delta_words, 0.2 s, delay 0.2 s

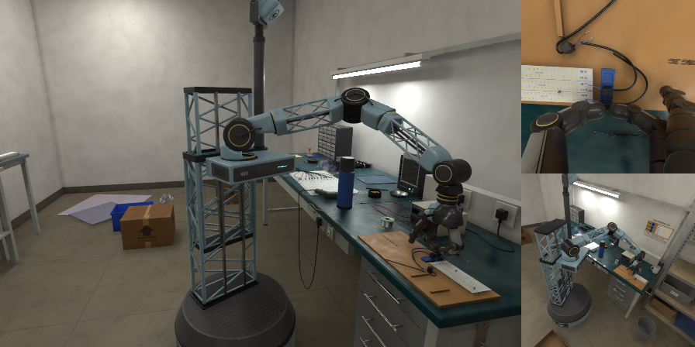R 610 506 918, 0 100 1, -21 0 98, 6, tips 0 -17 159, 30 95 176, 0 13 161, -30 94 176. Base. Camera 548, 0 25 97, 100 0 0

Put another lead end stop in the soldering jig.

R left 1 down 1 near 1 cw 1 close 6t500510494i500500500m500485492r500500500
